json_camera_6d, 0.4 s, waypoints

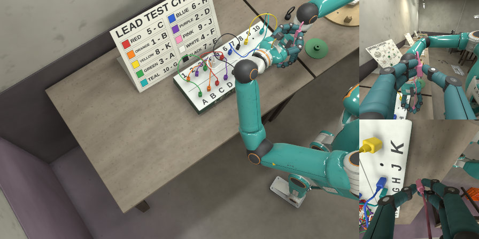R 395 -225 1398, -19 60 78, 80 55 -23, 2, tips 0 -11 145, 12 12 147, -12 4 145. L 370 -276 1124, 75 -57 34, 65 71 -25, 7, tips 0 14 145, 12 -10 146, -12 -11 147. Base. Camera 1351, 0 -32 -95
{"right": {"position": [0.395, -0.225, 1.398], "rotation": [0.564, -0.585, 0.582, 0.804, 0.549, -0.228], "gripper": 0.002, "thumb": [0.000, -0.011, 0.145], "index": [0.012, 0.012, 0.147], "middle": [-0.012, 0.004, 0.145]}, "left": {"position": [0.370, -0.276, 1.124], "rotation": [0.100, -0.405, -0.909, 0.655, 0.714, -0.246], "gripper": 0.007, "thumb": [0.000, 0.014, 0.145], "index": [0.012, -0.010, 0.146], "middle": [-0.012, -0.011, 0.147]}, "base": [0.000, 0.000, 0.000]}

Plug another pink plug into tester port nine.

{"right": {"position": [0.396, -0.239, 1.365], "rotation": [0.573, -0.596, 0.563, 0.803, 0.546, -0.239], "gripper": 0.000, "thumb": [0.000, -0.002, 0.141], "index": [0.012, -0.001, 0.142], "middle": [-0.012, 0.001, 0.143]}, "left": {"position": [0.356, -0.257, 1.125], "rotation": [0.091, -0.413, -0.906, 0.718, 0.657, -0.227], "gripper": 0.000, "thumb": [0.000, 0.004, 0.141], "index": [0.012, -0.002, 0.143], "middle": [-0.012, -0.002, 0.144]}, "base": [0.000, 0.000, 0.000]}
